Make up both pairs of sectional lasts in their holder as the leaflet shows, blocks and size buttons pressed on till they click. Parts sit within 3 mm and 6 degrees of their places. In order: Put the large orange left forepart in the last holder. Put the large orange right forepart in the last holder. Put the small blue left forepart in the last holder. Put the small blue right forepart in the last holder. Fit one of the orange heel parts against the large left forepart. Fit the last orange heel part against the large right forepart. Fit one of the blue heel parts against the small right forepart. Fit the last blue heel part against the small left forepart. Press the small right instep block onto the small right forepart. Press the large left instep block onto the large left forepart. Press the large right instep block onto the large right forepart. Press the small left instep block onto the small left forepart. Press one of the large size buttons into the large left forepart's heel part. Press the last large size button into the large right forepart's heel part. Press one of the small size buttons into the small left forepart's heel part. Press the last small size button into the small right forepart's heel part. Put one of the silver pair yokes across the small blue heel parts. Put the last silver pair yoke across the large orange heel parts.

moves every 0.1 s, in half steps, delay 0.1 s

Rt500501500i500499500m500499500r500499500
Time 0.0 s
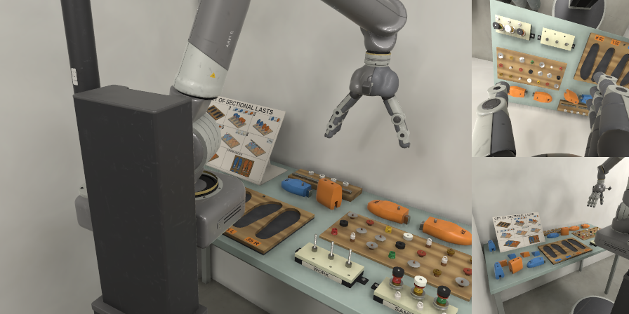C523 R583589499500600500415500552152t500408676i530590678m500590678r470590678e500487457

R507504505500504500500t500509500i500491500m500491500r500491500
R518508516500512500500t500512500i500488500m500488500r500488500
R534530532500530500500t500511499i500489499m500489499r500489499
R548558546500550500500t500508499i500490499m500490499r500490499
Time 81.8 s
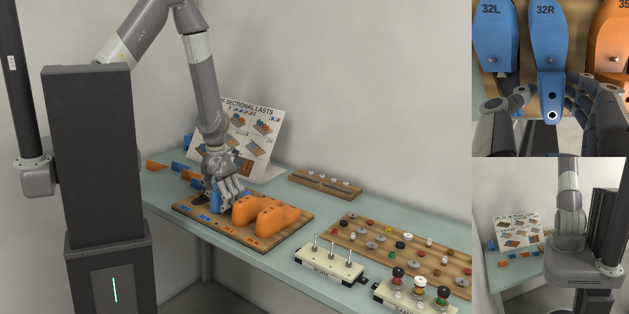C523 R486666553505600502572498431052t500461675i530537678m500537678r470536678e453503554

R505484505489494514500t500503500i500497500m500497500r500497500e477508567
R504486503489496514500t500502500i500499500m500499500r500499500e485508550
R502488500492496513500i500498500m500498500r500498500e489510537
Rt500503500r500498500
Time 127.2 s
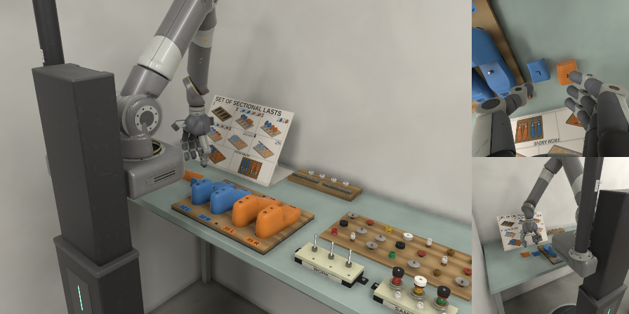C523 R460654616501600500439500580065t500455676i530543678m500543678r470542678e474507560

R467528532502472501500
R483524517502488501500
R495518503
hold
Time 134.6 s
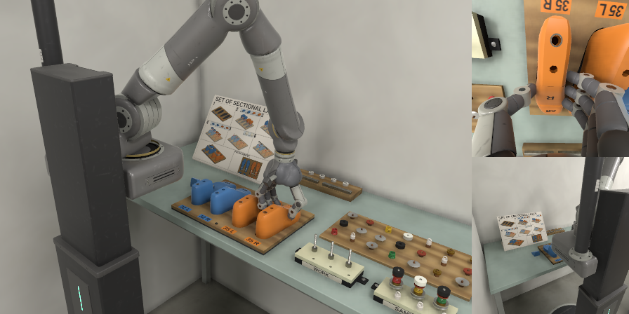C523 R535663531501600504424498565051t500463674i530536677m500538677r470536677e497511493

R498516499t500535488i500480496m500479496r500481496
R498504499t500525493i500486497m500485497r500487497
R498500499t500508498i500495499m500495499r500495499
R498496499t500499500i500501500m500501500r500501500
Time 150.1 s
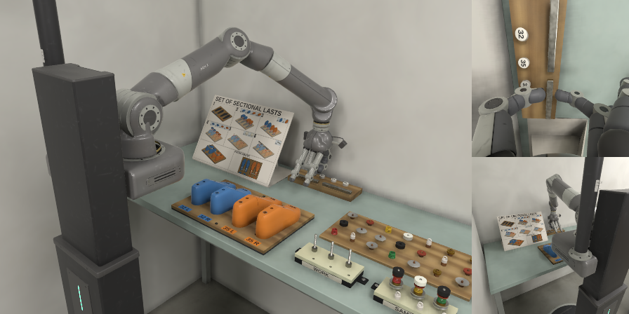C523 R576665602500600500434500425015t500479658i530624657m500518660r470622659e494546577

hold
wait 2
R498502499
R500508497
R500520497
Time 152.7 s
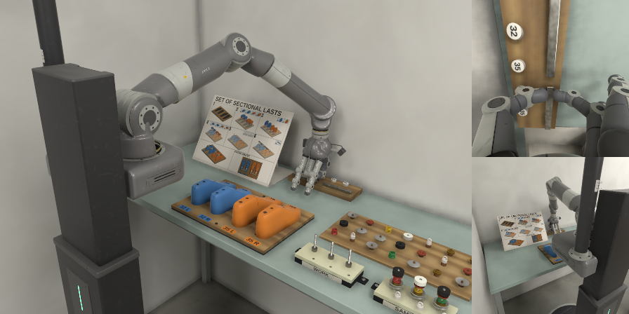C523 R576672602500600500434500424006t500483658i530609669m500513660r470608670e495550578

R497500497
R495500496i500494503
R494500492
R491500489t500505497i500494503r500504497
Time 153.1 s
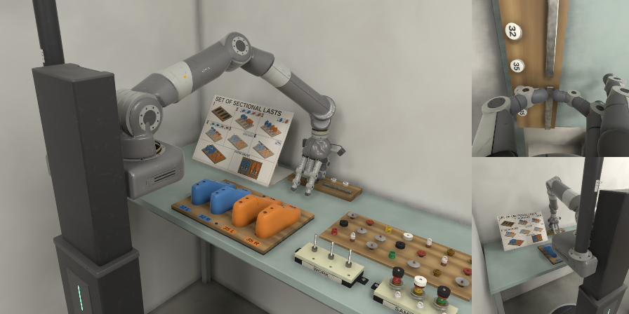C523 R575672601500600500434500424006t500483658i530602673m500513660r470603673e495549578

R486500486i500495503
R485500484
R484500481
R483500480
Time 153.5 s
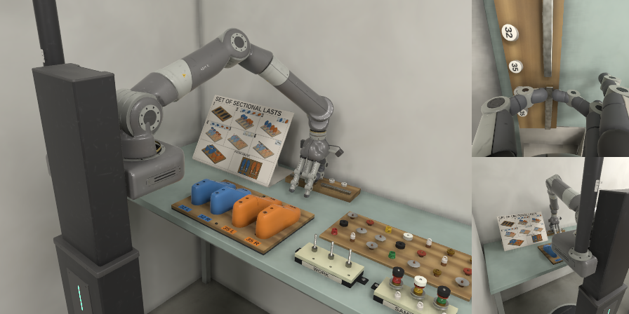C523 R572672599500600500435500424006t500482658i530597676m500512660r470602674e494546577

R483500480
R483500480
R486500483
R489500485
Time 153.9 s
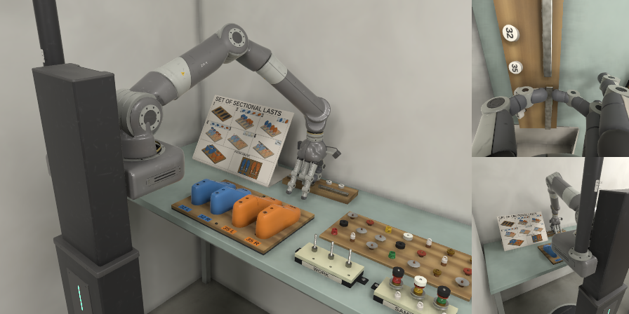C523 R569672595500600500435500424006t500482658i530597676m500512660r470602674e492543577

R491500489
hold
R498500499
R503500503500502500500t500505498i500500499m500495497r500505497
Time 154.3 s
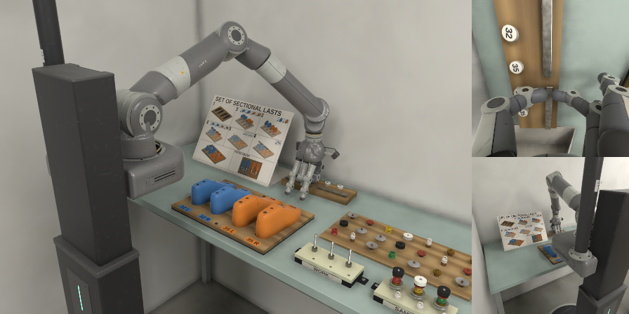C523 R568672594500600500435500424006t500482658i530597676m500512660r470602674e492542577

Rt500502499i500500499m500498499r500502499
Rt500499500i500501500m500501500r500501500
Rt500497500i500501500m500502500r500499500
Rt500495500m500503500
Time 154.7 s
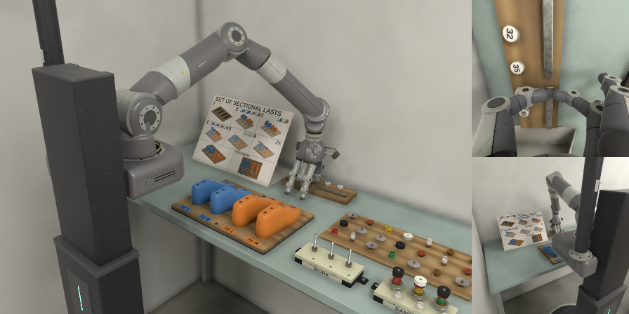C523 R569672594500600500434500425008t500482658i530598675m500513660r470602674e492542577

Rt500496500i500506497m500505500r500505497
Rt500498500i500516491r500513491
Ri500520487r500515490
R500498500i500516488r500516488
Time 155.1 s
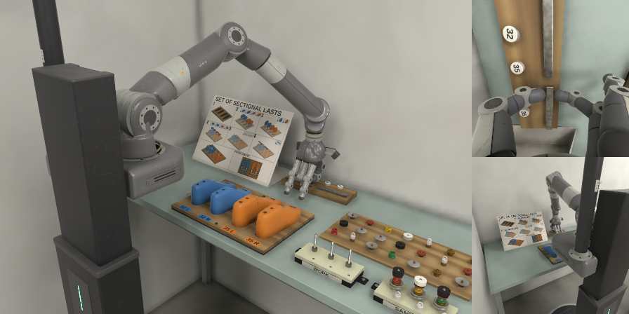C523 R569672594500600500434500425016t500479658i530612667m500518660r470612667e492542577

R500490500i500509492r500511491
R502478501t500498500i500508493m500503500r500507494
R506470508e499486492
R514468520i500508494r500504496
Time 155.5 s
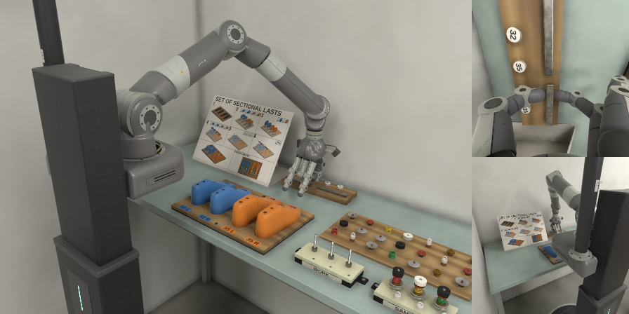C523 R569668595500600500434500425019t500478658i530617664m500520660r470622659e492540576

R524478534i500507494
R532492543i500505496m500501500r500502498
R530504542i500503497r500503497
R524512531i500502498
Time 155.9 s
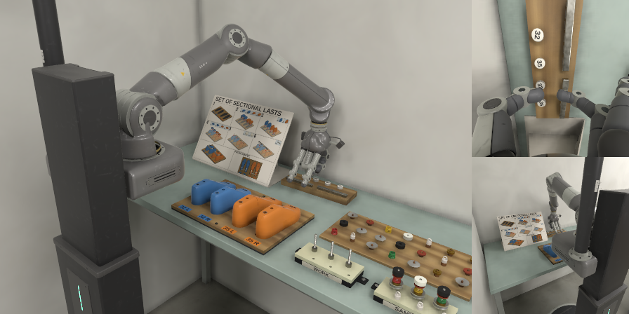C523 R575665603500600500434500425021t500477658i530623658m500521660r470622660e494546577

R513508516i500502498r500504496
Ri500504496
R500500500r500503497
R500500500
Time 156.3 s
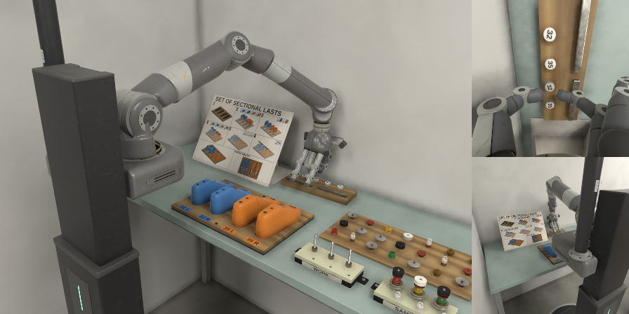C523 R577666605500600500434500425022t500477658i530622659m500522660r470621660e495549577

Ri500504496
Rr500503497
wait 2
R489494485500492500500r500503497
R483488467500482500500
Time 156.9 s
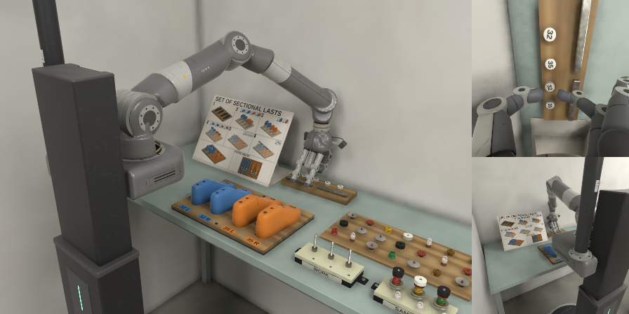C523 R576666604500600500436500423022t500477658i530622660m500522660r470619662e495547577

R502492457500466500500r500503497
R532502459500454500500r500507494
R554504480499458502500r500507494
R556500503499468502500r500507493
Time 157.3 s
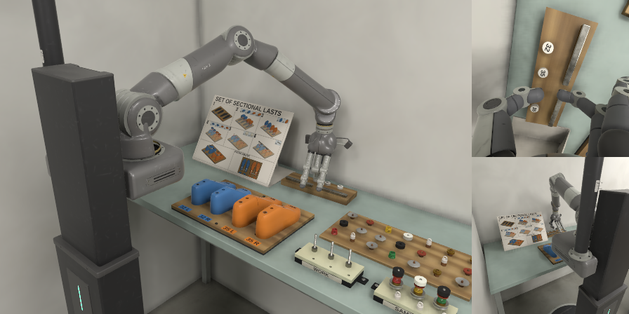C523 R582665597500600500461500408022t500477658i530622660m500522660r470622659e500546571

R533502507500482500500r500503497
R513508503
R503506500
hold
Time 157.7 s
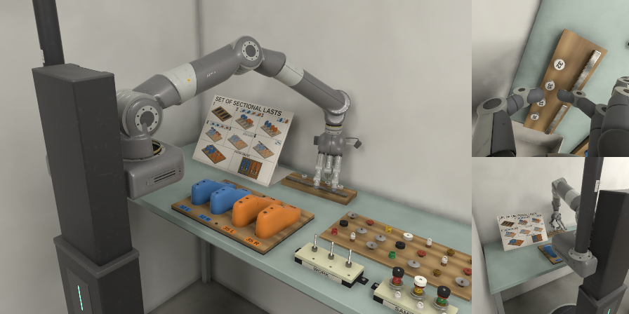C523 R586666598500600500469500405022t500477658i530622660m500522660r470625656e503551570

hold
hold
hold
R500502500500492500500
R497506500500486500500
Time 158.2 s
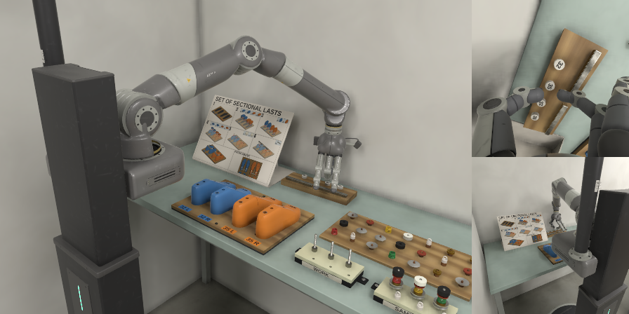C523 R586666598500600500471500404022t500477658i530622660m500522660r470625656e503551570

R498518499500490500500
R498528499
R500530500
R500520500
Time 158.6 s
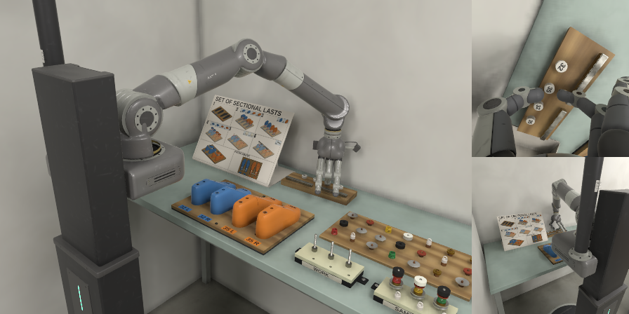C523 R586672598500600500475500403022t500477658i530622660m500522660r470625656e504554570

R500510500
hold
hold
Rt500504500i500503497m500496500
Rt500505500m500495500
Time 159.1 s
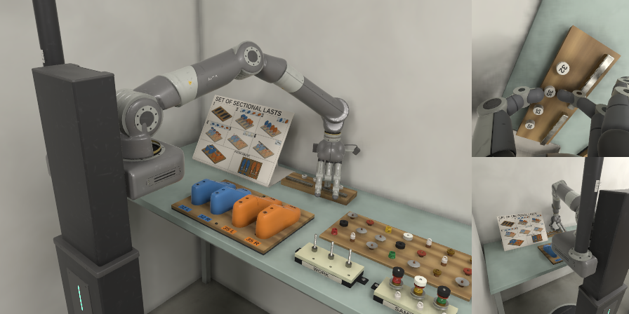C523 R586673598500600500475500403021t500477658i530622660m500521660r470625656e504555570

Rm500495500
Rt500499500m500495500
Rt500499499m500499499
Rt500501499i500502498m500496498r500497503
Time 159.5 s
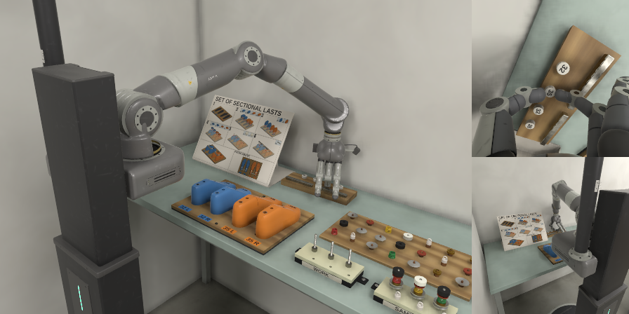C523 R586673598500600500475500403015t500479658i530621660m500517661r470625656e504555570

Rt500503498i500499501m500496497r500493506
Rt500504498i500498502m500496498r500493506
Ri500497502r500493506
Ri500496503m500496499r500492506
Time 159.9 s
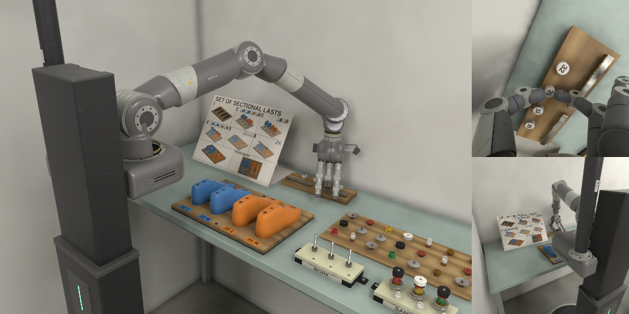C523 R586673598500600500475500403013t500480657i530618663m500516659r470618662e504555570

Rt500504498i500496503m500495498
R500496500t500505498i500492506m500494498r500495504
R500472500i500492505m500493497r500493505
R497442497500496500500i500493505
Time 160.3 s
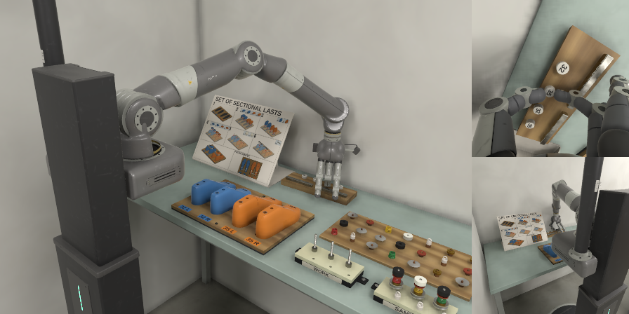C523 R586670598500600500475500403013t500480658i530610669m500516660r470611668e504553570

R480422486500484500500t500505498i500494503r500497502
R461418472500468500500i500494503r500499500
R447436460500448500500
R440460454499434502500i500494503r500498501
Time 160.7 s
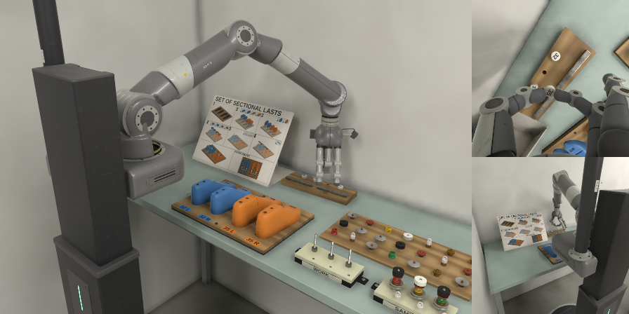C523 R579654592501600500500500400013t500480658i530603673m500516660r470606671e497534566

R438476452499428502500i500494503r500494503
R440482454499426502500
R439486451497426503500i500496502r500495503
R439490451499428502500i500497501r500495502
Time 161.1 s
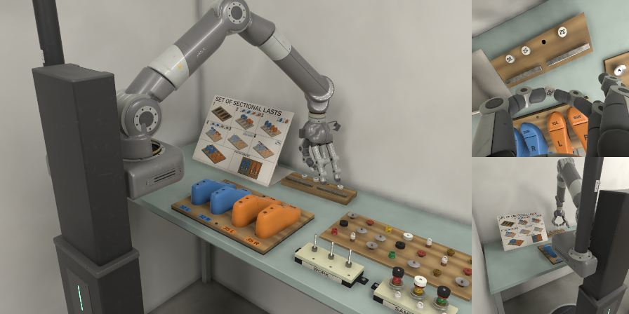C523 R565650581501600500554500416012t500480658i530597675m500516660r470601674e492519556

R439494451499428502500
R438494452499428502500e486456446
R438496452499428502500r500497501
R438496452499428502500
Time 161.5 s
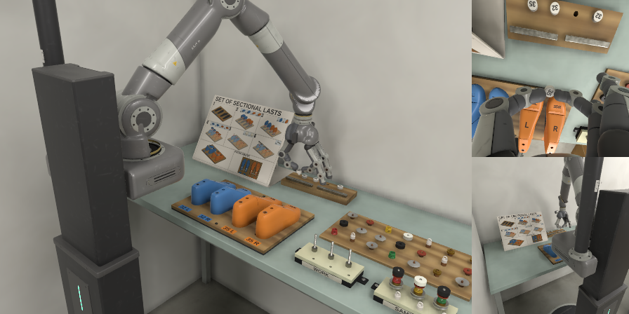C523 R551649571501600500591499458012t500480658i530595676m500516660r470596676e487508544

R438498452500426503500
R440500454499426502500
R441500452499428502500
R438498452499428502500
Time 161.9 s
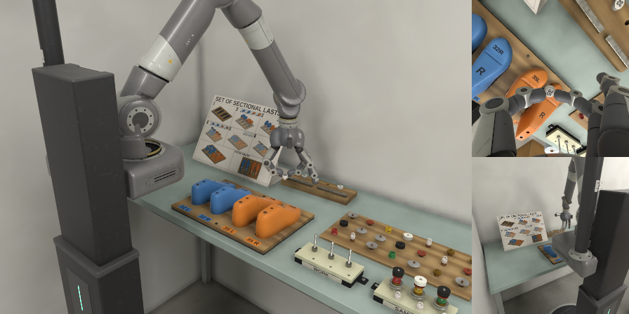C523 R537648560501600500599499514012t500480658i530595676m500516660r470595676e483501534

R438498452499428502500
R438500452499428502500
R441500452499428502500
R441498452499428502500
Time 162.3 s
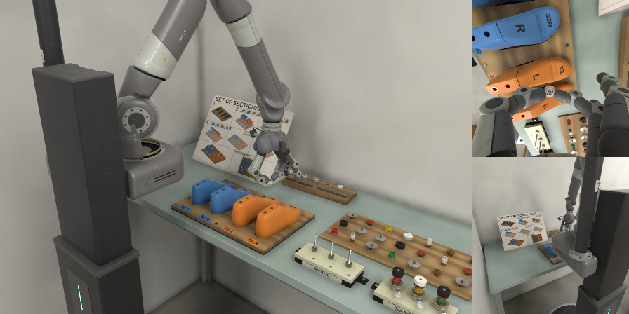C523 R524648549501600500576499565012t500480658i530595676m500516660r470595676e477495524

R438498452500428503500
R440500454500430503500
R450500460499446502500
R462500470499464502500
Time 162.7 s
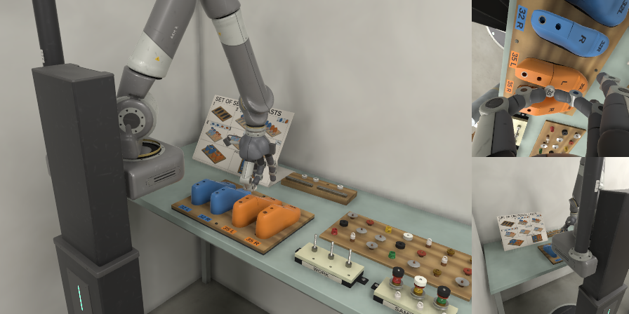C523 R511648539500600500534500594012t500480658i530595676m500516660r470595676e471491517

R479506485500482500500
R492510494
R498508499
R500502500499502502500
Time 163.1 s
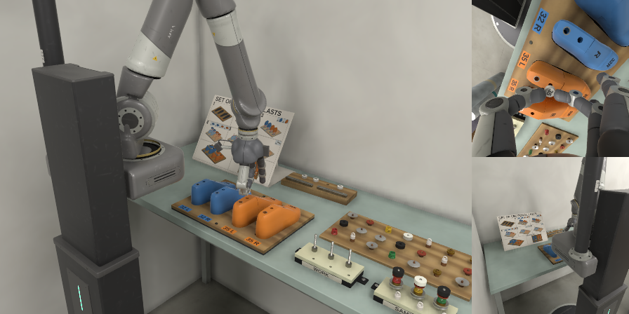C523 R508649537500600500527500596012t500480658i530595676m500516660r470595676e470491516

hold
hold
hold
R502508501
R502516501
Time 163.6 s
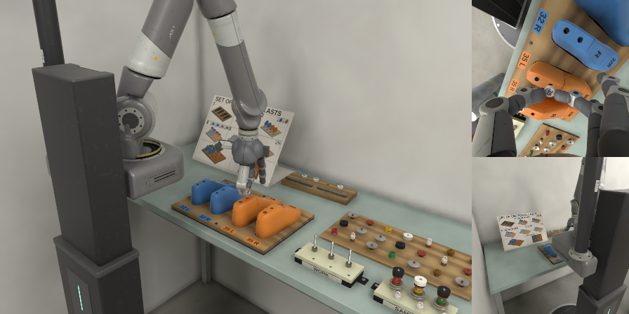C523 R508650537500600500527500596012t500480658i530595676m500516660r470595676e471492516

R503516500
R501512498
R498508499
R497508500
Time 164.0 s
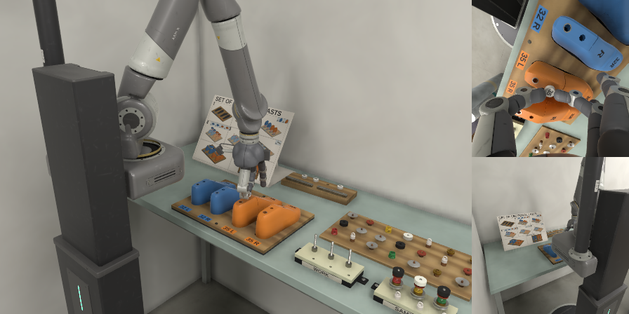C523 R508653537500600500527500596012t500480658i530595676m500516660r470595676e474493517

hold
hold
hold
R500508500t500509495i500504498m500486493r500504498
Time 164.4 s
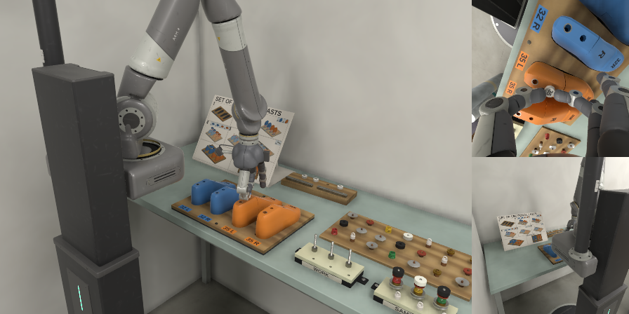C523 R508653537500600500527500596013t500480658i530595676m500516660r470595676e475493517

R500514500t500515491i500505498m500478487r500505498
R500516500t500518490i500503499m500474484r500503499
R500514500i500499501r500499501
Ri500497501r500497501
